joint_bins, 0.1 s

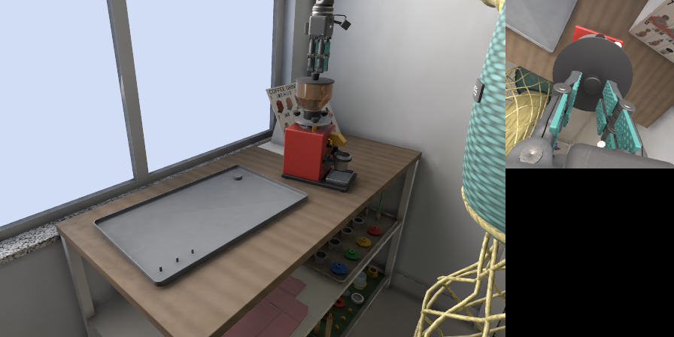R joints 151 77 31 118 -80 -86 38, 580 -487 1176, 0 0 -100, -7 -100 0, 33. Torso joints 790. Base. Camera 301 628 1327, 38 -83 -42, -91 -42 1

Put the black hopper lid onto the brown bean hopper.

126 138 140 137 126 115 134 76 128 128 128 128
